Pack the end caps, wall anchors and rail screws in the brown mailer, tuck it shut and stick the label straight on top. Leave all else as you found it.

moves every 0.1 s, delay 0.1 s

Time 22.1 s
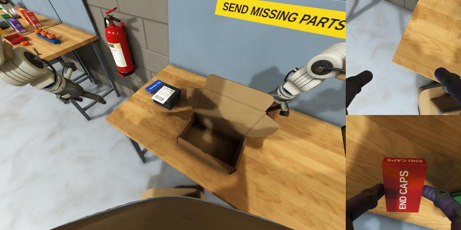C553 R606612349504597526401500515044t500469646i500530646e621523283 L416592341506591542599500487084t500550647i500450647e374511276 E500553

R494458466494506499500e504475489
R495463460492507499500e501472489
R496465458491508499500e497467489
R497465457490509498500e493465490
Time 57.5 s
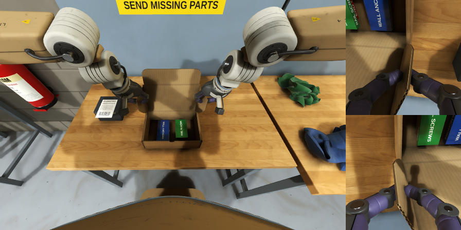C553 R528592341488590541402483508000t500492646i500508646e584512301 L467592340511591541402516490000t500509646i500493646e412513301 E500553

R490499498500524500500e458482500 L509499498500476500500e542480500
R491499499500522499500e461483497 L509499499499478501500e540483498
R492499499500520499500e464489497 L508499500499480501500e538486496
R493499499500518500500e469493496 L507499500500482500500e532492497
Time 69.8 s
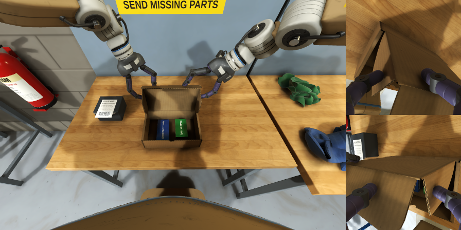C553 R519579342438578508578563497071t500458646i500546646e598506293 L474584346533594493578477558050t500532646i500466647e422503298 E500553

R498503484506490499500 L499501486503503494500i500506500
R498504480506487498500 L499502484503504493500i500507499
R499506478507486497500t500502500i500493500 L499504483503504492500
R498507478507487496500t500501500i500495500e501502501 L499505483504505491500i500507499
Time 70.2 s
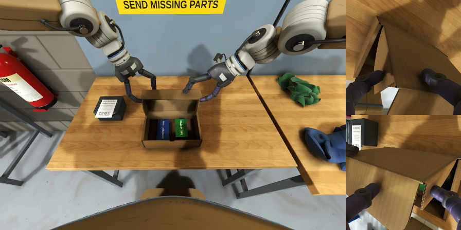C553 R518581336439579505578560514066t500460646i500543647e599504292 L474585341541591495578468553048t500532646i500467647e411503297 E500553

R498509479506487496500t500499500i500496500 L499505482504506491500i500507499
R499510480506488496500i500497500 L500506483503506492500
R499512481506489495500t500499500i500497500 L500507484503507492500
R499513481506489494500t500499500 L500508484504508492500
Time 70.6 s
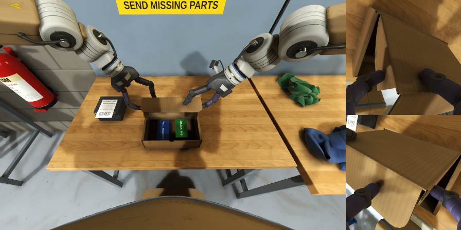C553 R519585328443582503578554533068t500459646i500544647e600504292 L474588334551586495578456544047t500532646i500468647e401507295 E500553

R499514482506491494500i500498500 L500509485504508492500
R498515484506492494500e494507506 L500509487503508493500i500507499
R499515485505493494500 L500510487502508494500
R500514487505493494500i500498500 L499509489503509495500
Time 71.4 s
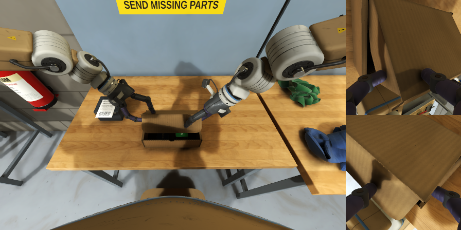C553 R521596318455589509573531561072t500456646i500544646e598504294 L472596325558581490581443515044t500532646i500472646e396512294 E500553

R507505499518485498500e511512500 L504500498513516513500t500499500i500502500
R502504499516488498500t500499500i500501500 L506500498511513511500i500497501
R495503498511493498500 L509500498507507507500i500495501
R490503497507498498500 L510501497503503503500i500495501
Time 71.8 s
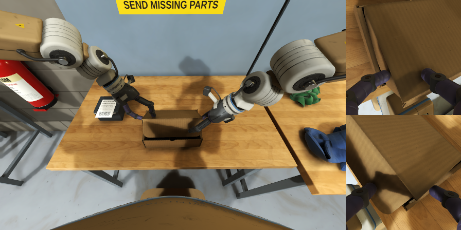C553 R522598318454586521560513579072t500455646i500544646e599508294 L473596325542590494590457487042t500531646i500473646e404507296 E500553

R489503497506503496500t500501500 L508501498i500497500
R489504498507506494500 L505502498501501499500
R489506498508511490500i500493500 L503502497501500498500i500504500
R489507499508516487500i500490500 L502502497500500497500i500507500
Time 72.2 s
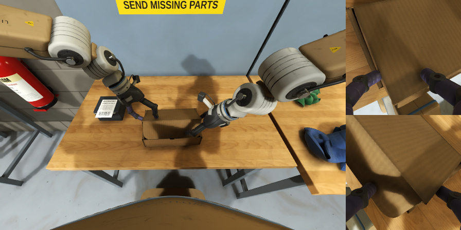C553 R519601318463587531565501576079t500455646i500551646e585505298 L475597325540591495590459485053t500531646i500462647e406507297 E500553

R488506501506518486500i500488500 L501502497499500496500i500509500
R489505502503519487500i500487500 L501503497499500495500i500511499
R491504501501517489500i500485500 L502504496500500497500i500512499
R493503501499514492500i500484500 L503503495501501499500i500514499
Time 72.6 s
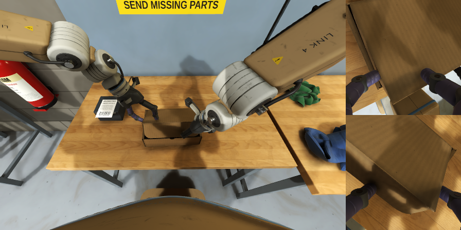C553 R517604319490590542580482557079t500456646i500551646e558501298 L475599324544590494589456485053t500531646i500462647e404509297 E500553

R496501500499508496500i500483500 Li500515499
R497499499i500482500 L504500498i500516499
R497498499501501500500t500499501 Li500517498
Ri500481499 Li500517498
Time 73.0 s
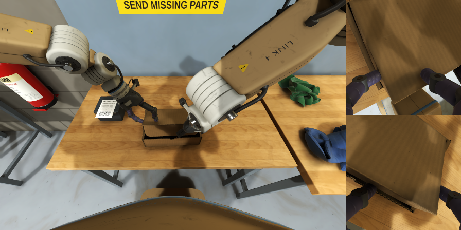C553 R517605319499591541584478550077t500456646i500549647e553502297 L475599323543590495589457484051t500531646i500463647e404509297 E500553

Ri500480499 L504499497500500498500i500518498
R496500498499502499500i500479498 L505500497502500498500i500519498
R496502498499502497500i500479498 L505502495503501498500i500520497
R496503498500502497500i500478498e491510502 L505503495503501499500i500520497
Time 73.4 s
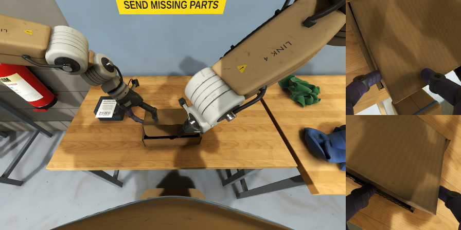C553 R517606319501591541584477549077t500455647i500549647e551503297 L475600323543590497589457483051t500531646i500464647e403509297 E500553

R496504497i500477497e494513504 L505504495502501499500i500521497
R496504497501502499500t500501500 L506503495501502499500i500522496
R496504497t500501499i500476496 L506503496501502499500i500522496
R496503497 L506503496501502499500i500523496
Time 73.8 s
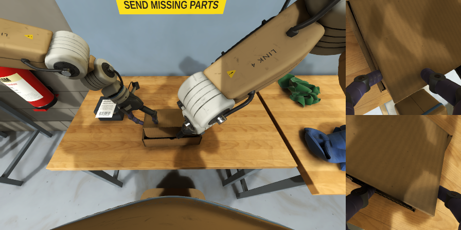C553 R517608318505591541584474548077t500455646i500548647e549506298 L475602322542591499589459480050t500531646i500465647e404509297 E500553

R496502497499500502500i500475496 L506504495501502499500i500523495
R496501497497498505500 L506504495501502499500i500524495
R497500496497497507500t500502500i500475496 L506504495501501499500
R499499497498497506500 L505502496501501499500i500523495
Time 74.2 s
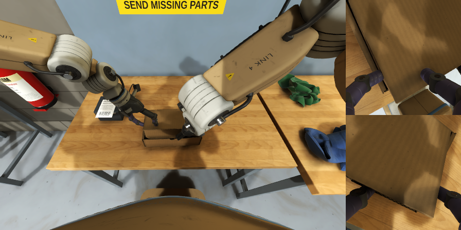C553 R517610318501592539584479549076t500454646i500546646e554507299 L475604321540591500589461477048t500531646i500467646e405510297 E500553

R500499497498498504500t500503500i500475496 L502501496501501498500i500523495
R501499498498499503500t500504500i500475497 L501501497501500498500i500522495
R502499498498499504500 L500501497501500498500i500520496
R503499498498499504500t500505500 L499500497501500498500
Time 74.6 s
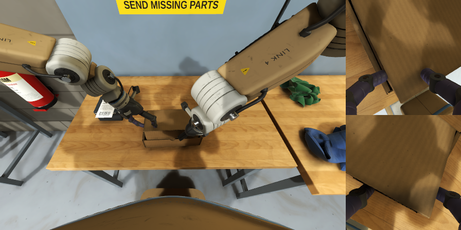C553 R518610317496593536584484552073t500453646i500543646e560507300 L474605320540591502589461476042t500532646i500473646e403510297 E500553

R503499497498499504500 L498500497502500499500i500515497
R503500497497499503500t500506501i500482498 L498500497i500512497e495507500
R502500498496500504500i500485498 L500501497504500501500i500510497e497507501
R501500499495500506500t500506500i500490499 L502503497507500503500i500507497e504505503
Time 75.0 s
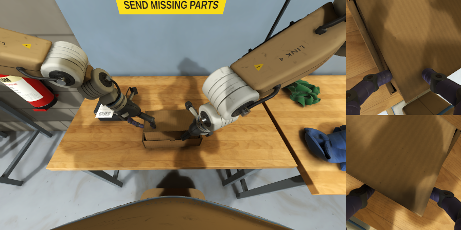C553 R520610317491594533583489554063t500454646i500534646e566508301 L472606320541591504589461475038t500533646i500478646e400512296 E500553

R501498498496500505500i500493500 L504503497509500507500t500498499i500505498
R502496497i500495500 L505503497509500510500t500497499i500503499
R502494497i500496500 L505504498510500511500i500501499
R502493497t500501500i500498499 L505504498510500510500i500500499
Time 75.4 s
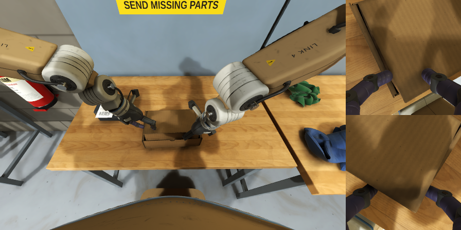C553 R521610316486595529583495555058t500459646i500534647e571508301 L472607319531594515592474470038t500532645i500478645e408509298 E500553

R502493497i500501499 L504504498509501510500i500499500
R503494497t500499500i500503500 L504504498509500510500i500497501
R504495497t500497500i500509501 L503504498509500511500t500500501i500494502
R504496497i500510501 L503503498508500510500i500493501
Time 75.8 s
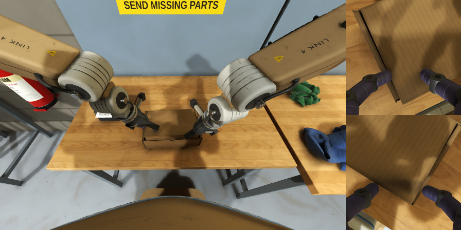C553 R522608315486595529584496555059t500459646i500535646e573506301 L474609319518594528594492467038t500530645i500476646e422507300 E500553

R503495497t500497500 L502504498508500510500
R503495497 L502504498507500508500
R503495497 L501504498505500505500t500501500i500498500
R503495498 L500505498503500503500
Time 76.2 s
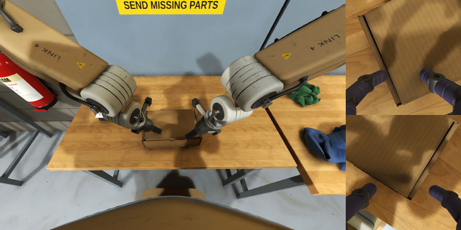C553 R523607314486595529584496555071t500456646i500543647e574505300 L474611319507592538594507467043t500530646i500470646e434507301 E500553

R503495498 L500505498502499502500
R503495497 L500505498501499502500t500502501
R503494497 L500505498501499502500
R502495497 L500505498501500502500
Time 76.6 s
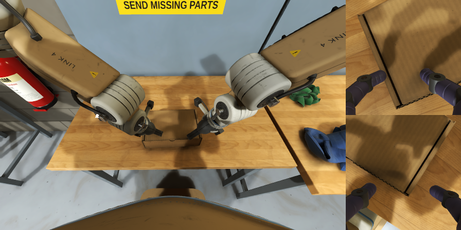C553 R524605314486595529584496555071t500456646i500543647e575503299 L474613319504592540594510468045t500530646i500469646e438508301 E500553

R501496498
R500498499 Lt500504501
hold
hold
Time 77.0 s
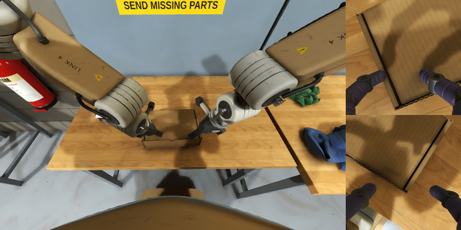C553 R525604314486595529584496555071t500456646i500543647e576503299 L474613319503591541594511468044t500529646i500469646e438509301 E500553

R499498502497508503500t500506500i500494500 L496491500501497500500t500497501i500504501
R499497504495516507500t500512500i500488500 L492482501502494498500t500496500i500504500
R499496506493522510500t500512500 L485485506504486494500t500494499i500505500
R498496507491526511500t500512500i500488500 L476495510506478490500t500495500i500505500
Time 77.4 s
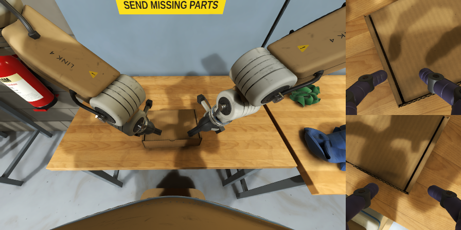C553 R525604315484595526591504541056t500464646i500536647e580504299 L472609320503590543596509474038t500527646i500472647e435505300 E500553

R498497509490529512500t500512500i500487500 L471501512507474487500i500505500
R498496509489529511500t500503500i500495499e515506499 L470502512507474486500t500498499i500504499
R498496509489528511500t500506498i500490497 L470503512508474486500t500493498i500509498e473516505
R498496508489528510500t500502499i500497499 L470503512508474485500t500499500i500501500e467526506
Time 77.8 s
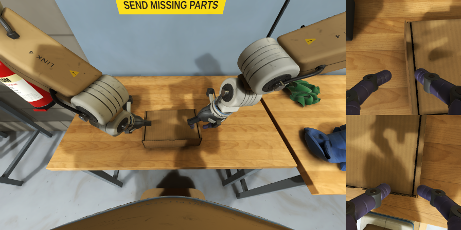C553 R524602319477595519597523498034t500474646i500525647e586507299 L460609326502585552599491511029t500523646i500478646e425509302 E500553

R498496508488528509500t500507499i500492499 L471504511508475484500t500501501e462526503
R499496509487528509500t500502501i500500501 L470504512508475483500e466523500
R499497509487528509500t500501500i500497500 L470504512508476483500e461525496
R499496509487528508500t500498501i500502501 L471503511509477482500e458526493
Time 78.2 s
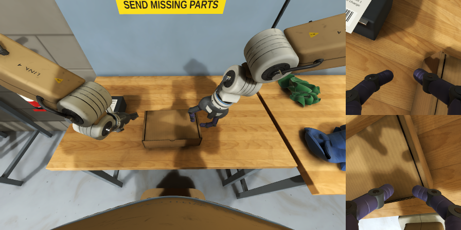C553 R523601323471595513583532455024t500479645i500519646e591511299 L448611331501579562583465543027t500522646i500478646e409520302 E500553

R499497509486528507500t500499501 L470503508509477481500e452531485
R498496508486528507500 L470500505509478480500e447529478
R498496508485528506500 L469498502509480480500
R499496508485527505500 L471497499509481480500
